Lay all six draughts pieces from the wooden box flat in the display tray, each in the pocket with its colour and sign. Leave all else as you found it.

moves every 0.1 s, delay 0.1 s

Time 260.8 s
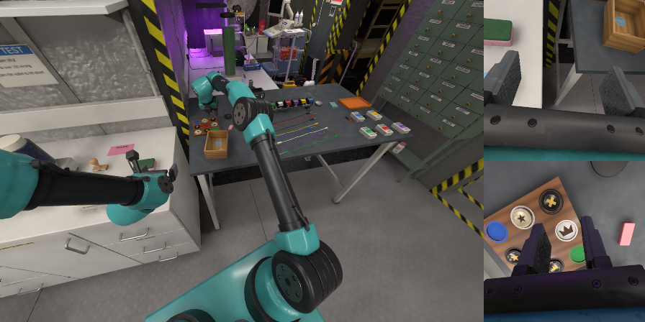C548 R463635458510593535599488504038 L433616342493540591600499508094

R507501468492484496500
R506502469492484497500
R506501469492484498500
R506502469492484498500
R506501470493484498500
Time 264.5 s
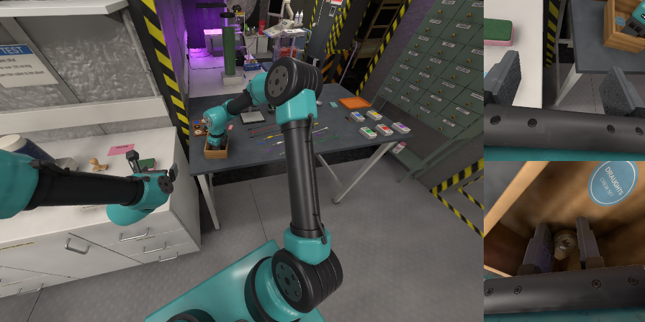C548 R476651399500600500550500586029 L433616342493540591600499508094

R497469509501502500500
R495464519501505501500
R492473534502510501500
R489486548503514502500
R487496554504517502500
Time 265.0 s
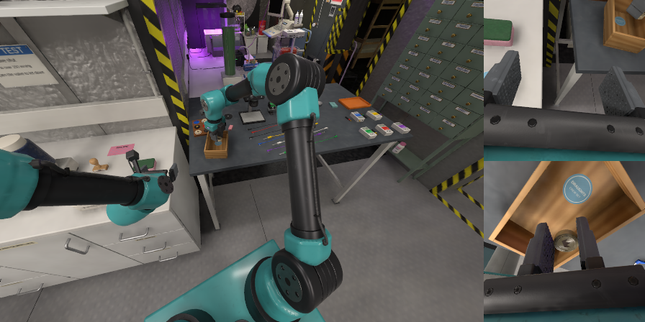C548 R473637410499600502560499580029 L433616342493540591600499508094

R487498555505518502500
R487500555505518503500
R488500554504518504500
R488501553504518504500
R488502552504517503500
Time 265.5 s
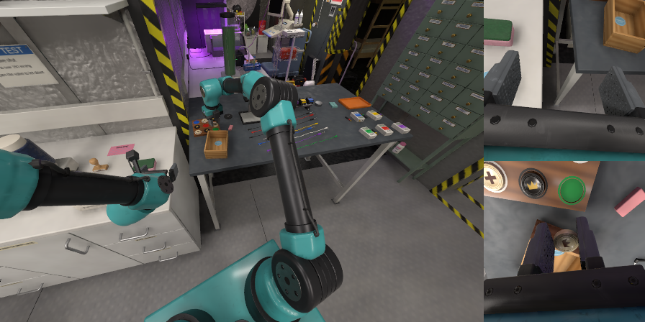C548 R467635439496599510583498556029 L433616342493540591600499508094

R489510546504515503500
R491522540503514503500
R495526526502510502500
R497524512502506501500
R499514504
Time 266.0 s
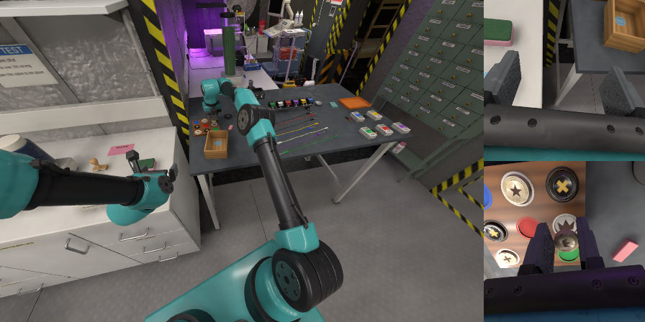C548 R462644459494599515594500535029 L433616342493540591600499508094

R500506501
hold
hold
R500506499
R500510499
R500509499
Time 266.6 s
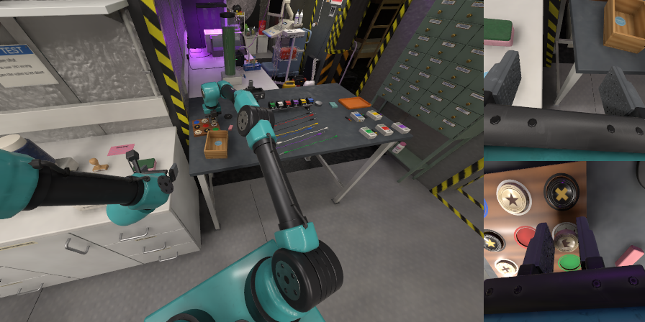C548 R462647459494598517594500534029 L433616342493540591600499508094

R500506500
hold
hold
hold
R500500500500500500510
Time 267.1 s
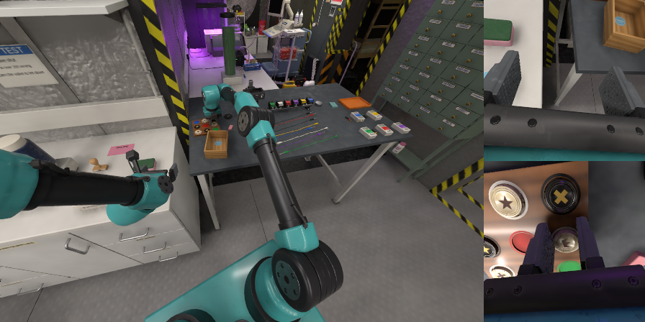C548 R462650459494598517594500534029 L433616342493540591600499508094

R500500500500500500509
hold
hold
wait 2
R500493500501500501500
R499485500502500501540
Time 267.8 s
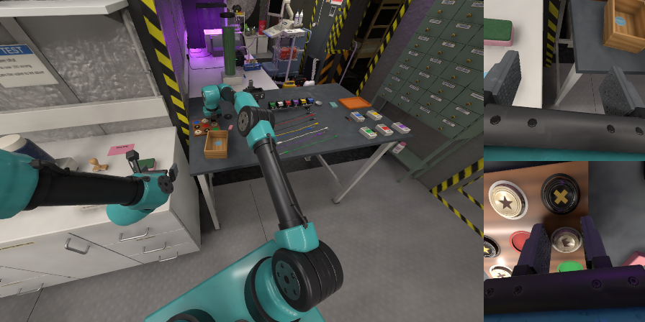C548 R462650459494598517594500534038 L433616342493540591600499508094

R497475499507500503540
R493470498512500505540
R489469498515500506540
R483473498517500506534
R480477497516500506500
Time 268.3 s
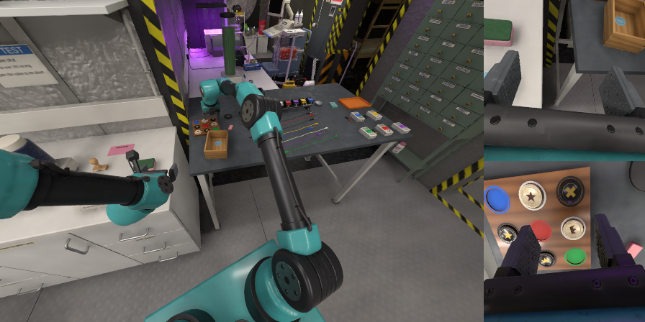C548 R458636459487593535594500534073 L433616342493540591600499508094

R477481497515500506500
R480486498511500504500
R486491499507499502500
R492494499
R497498500501500501500
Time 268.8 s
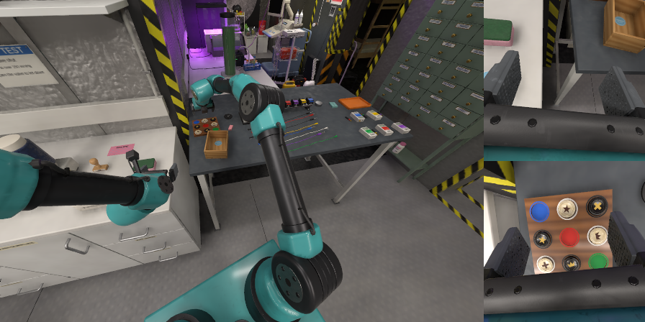C548 R449628458480582554594500535094 L433616342493540591600499508094

R500500500
hold
hold
hold
hold
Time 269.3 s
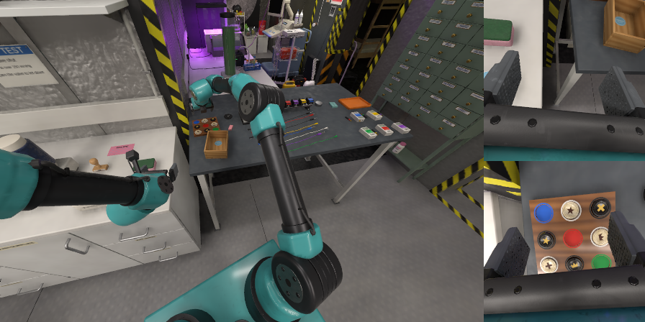C548 R448628458480582554594501534094 L433616342493540591600499508094

hold
hold
hold
hold
